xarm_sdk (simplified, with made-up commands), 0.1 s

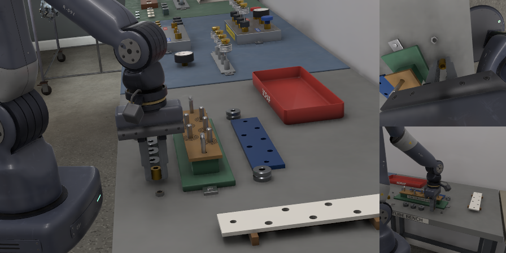R 350 -68 21, 0 0 -100, -96 -27 0, 17. Base. Camera 620 -1034 454, -19 92 -34, 98 17 -9
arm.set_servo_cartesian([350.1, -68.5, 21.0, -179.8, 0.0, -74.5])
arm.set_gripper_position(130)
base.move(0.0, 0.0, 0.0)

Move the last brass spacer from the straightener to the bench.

arm.set_servo_cartesian([350.8, -68.3, 11.5, -179.6, -0.1, -74.5])
arm.set_gripper_position(1)
